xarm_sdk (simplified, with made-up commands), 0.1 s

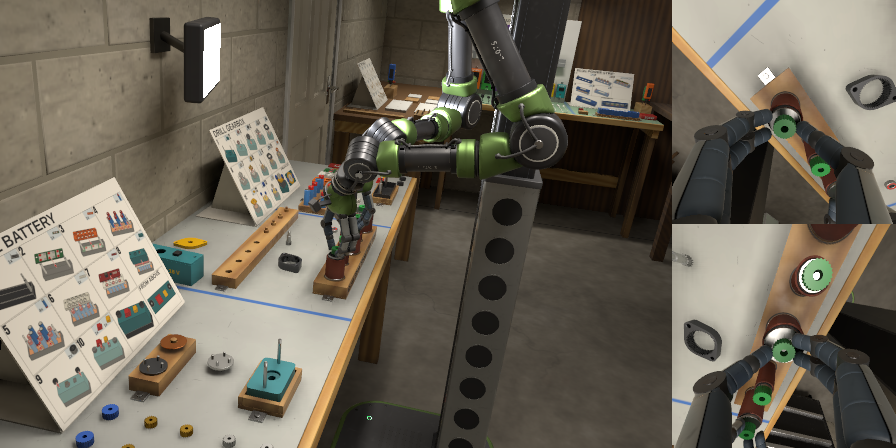R 241 11 108, -1 -1 -100, -88 -47 1, 21, tips 0 -21 144, 12 17 146, -12 17 146. L 239 172 107, -2 1 -100, 75 -66 -2, 25, tips 0 22 146, 12 -21 146, -12 -21 147. Base. Camera -20 1394 648, 20 -91 -36, -97 -24 8
right.set_servo_cartesian([241.3, 10.7, 107.6, 179.2, -0.3, -62.2])
right.set_gripper_position(140)
right.move_thumb(0.0, -20.8, 144.5)
right.move_index(11.5, 17.0, 145.9)
right.move_middle(-11.5, 17.1, 146.2)
left.set_servo_cartesian([239.1, 171.7, 107.1, -178.7, 0.5, 48.6])
left.set_gripper_position(172)
left.move_thumb(0.0, 21.8, 145.6)
left.move_index(11.5, -20.9, 146.4)
left.move_middle(-11.5, -20.7, 146.6)
base.move(0.0, 0.0, 0.0)

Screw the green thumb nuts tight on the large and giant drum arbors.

right.set_servo_cartesian([241.8, 11.9, 106.4, 180.0, 0.2, -53.2])
right.set_gripper_position(88)
right.move_thumb(0.0, -14.8, 143.5)
right.move_index(11.5, 13.0, 144.9)
right.move_middle(-11.5, 12.1, 145.2)
left.set_servo_cartesian([241.1, 170.9, 106.9, -180.1, -0.2, 57.6])
left.set_gripper_position(110)
left.move_thumb(0.0, 17.3, 145.3)
left.move_index(11.5, -17.0, 146.0)
left.move_middle(-11.5, -15.7, 146.6)
base.move(0.1, -0.1, 0.0)
